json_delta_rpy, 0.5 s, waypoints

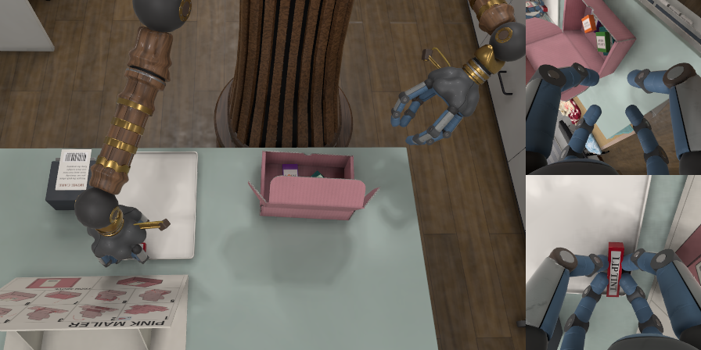R 719 -457 867, 0 0 -100, 77 -64 0, 22, tips 0 -21 177, 23 4 177, 3 21 176, -19 -3 176. L 480 230 1035, 37 -60 -71, -86 6 -50, 60, tips 0 40 179, 40 0 179, 0 -40 179, -40 0 179. Base. Camera 1035 -171 2040, -40 4 -92, 2 100 4

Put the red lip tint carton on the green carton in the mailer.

{"right": {"position": {"x": -1.6, "y": 0.0, "z": 1.5}, "rotation": {"roll": 0.1, "pitch": 0.2, "yaw": 0.5}, "grip": 0.04, "thumb": {"thumb_x": 1.0, "thumb_y": 9.0, "thumb_z": -4.0}, "index": {"index_x": -15.0, "index_y": -11.1, "index_z": -8.0}, "middle": {"middle_x": -6.0, "middle_y": -10.0, "middle_z": -6.0}, "ring": {"ring_x": 9.0, "ring_y": 8.0, "ring_z": -5.0}}, "left": {"position": {"x": 0.3, "y": 0.4, "z": -0.3}, "rotation": {"roll": 0.1, "pitch": 0.0, "yaw": 0.1}, "grip": 0.31, "thumb": {"thumb_x": 0.0, "thumb_y": 0.5, "thumb_z": 0.4}, "index": {"index_x": 0.5, "index_y": 0.1, "index_z": -0.2}, "middle": {"middle_x": -0.7, "middle_y": 0.4, "middle_z": 0.5}, "ring": {"ring_x": 0.1, "ring_y": -0.2, "ring_z": 0.8}}, "base": {"forward": 0.1, "left": -0.5, "turn_left": 0.0}}
